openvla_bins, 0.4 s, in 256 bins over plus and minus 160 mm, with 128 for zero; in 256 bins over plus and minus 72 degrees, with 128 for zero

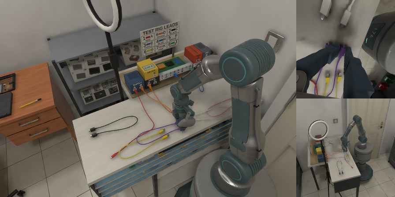R 185 158 1009, 14 79 59, 37 51 -78, 17. Base. Camera 873, -6 -68 -73

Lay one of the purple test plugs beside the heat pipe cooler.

128 131 131 128 128 128 49 128 128 128
